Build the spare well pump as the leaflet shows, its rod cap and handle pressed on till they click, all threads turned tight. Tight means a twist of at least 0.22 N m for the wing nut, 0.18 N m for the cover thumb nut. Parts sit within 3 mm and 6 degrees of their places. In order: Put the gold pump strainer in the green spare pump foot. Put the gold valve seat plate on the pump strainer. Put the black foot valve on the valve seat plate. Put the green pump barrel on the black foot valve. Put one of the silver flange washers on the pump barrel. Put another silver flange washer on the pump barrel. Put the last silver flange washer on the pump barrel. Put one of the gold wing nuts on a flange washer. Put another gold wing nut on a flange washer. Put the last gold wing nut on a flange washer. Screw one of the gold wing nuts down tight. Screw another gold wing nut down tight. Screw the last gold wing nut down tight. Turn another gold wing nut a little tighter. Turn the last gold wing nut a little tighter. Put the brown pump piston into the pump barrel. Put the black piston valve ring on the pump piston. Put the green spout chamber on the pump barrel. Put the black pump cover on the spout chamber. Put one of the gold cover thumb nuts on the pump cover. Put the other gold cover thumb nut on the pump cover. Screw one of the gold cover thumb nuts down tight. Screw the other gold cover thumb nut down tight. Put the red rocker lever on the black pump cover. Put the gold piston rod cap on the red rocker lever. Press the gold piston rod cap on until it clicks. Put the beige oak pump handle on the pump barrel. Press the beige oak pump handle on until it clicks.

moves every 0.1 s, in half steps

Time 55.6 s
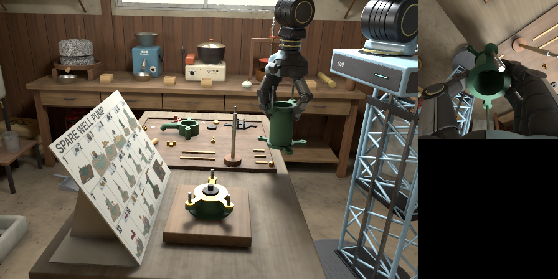C522 R559573496498600502426497567065t500454675i530527678m500542678r470531679e596396510

R509472402500534502500e525502479
R491470400500536502500e517506474
R469470402498538502500e508512465
R445468401498540500500e499518458
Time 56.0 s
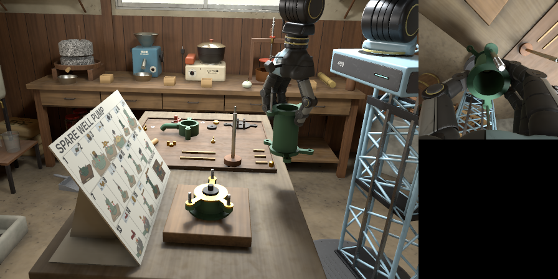C522 R555568475498600503447496585065t500454675i530527678m500542678r470531679e600396502

R422468406500542500500e487526456
R407468417500540502500e477530459
R400468426500538502500e471532458
R399468430500538502500e467534458
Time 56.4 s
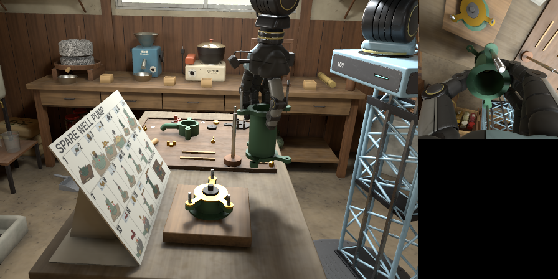C522 R537564459499600505472495596065t500454675i530527678m500542678r470531679e595402492

R400472428500536502500e463538455
R398474428500532502500e459542453
R401484430500530502500e455548451
R407500435500526504500e451556450
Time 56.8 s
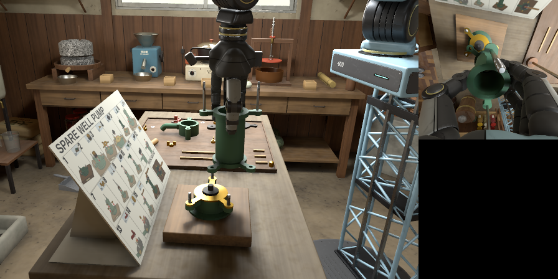C522 R512561441501600506500494600065t500454675i530527678m500542678r470531679e586411481

R429520450500518504500
R459534473498510502500
R485530492498506502500
R498512500
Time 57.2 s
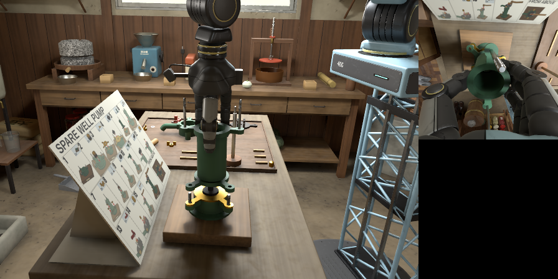C522 R504569435500600506508494600065t500454675i530527678m500542678r470531679e577422473

R502496500
R502490500
R500490502
hold
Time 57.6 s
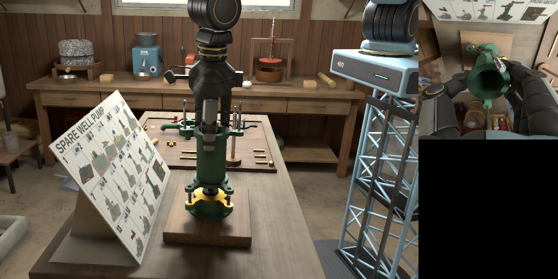C522 R503570435500600505508495600065t500454675i530527678m500542678r470531679e577422473

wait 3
R502488502
R502486502
hold
R502488502
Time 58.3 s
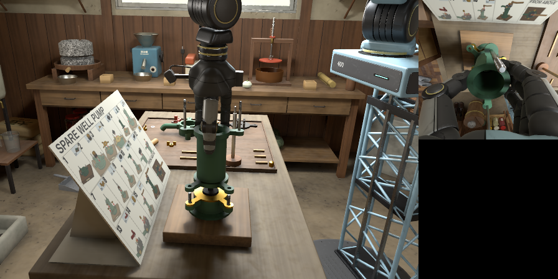C522 R504570435500600505508495600065t500454675i530527678m500542678r470531679e577422473

hold
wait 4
R502492502
R500496502502500498500
R500496502
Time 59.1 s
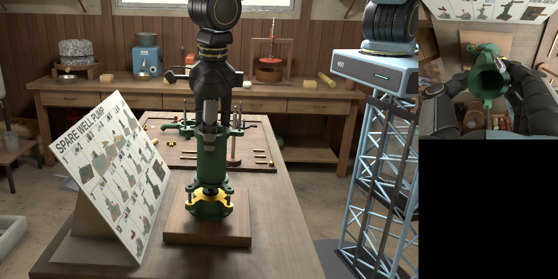C522 R504570436500600506508494600065t500454675i530527678m500542678r470531679e577423473

R500496500
R502496500
R502496502
R502500502
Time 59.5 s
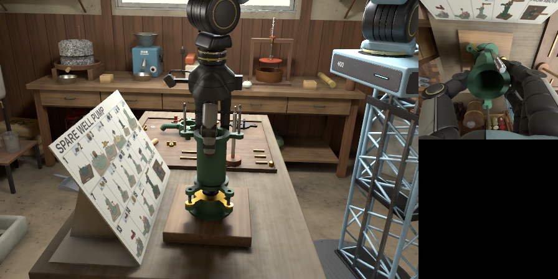C522 R504572436500600506508494599065t500454675i530527678m500542678r470531679e576424472

R502502502
hold
hold
hold
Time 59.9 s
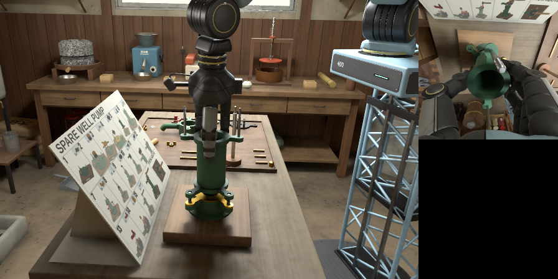C522 R504574436500600506508494599065t500454675i530527678m500542678r470531679e576424472

R502496500
R502504500
R502506500
R500504500
